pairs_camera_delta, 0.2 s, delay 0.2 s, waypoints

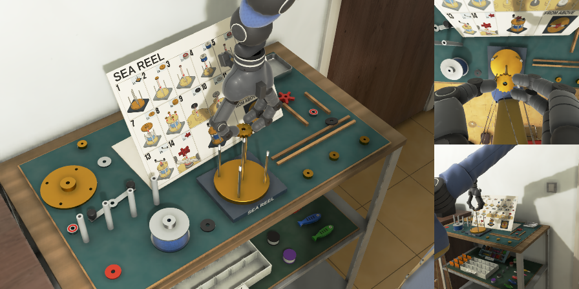R 59 -34 1195, -1 69 72, 82 -41 40, 26, tips 0 -29 159, 15 19 160, -15 19 161. Base. Camera 1039, 1 -69 -72

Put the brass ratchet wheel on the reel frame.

position x=+1 y=+5 z=+5 rotation rx=-0.2 ry=-0.1 rz=+0.2 grip=-15 thumb thumb_x=+0 thumb_y=+7 thumb_z=-3 index index_x=+0 index_y=-5 index_z=-2 middle middle_x=+0 middle_y=-4 middle_z=-2 | base forward=+0 left=+0 turn_left=+0.0
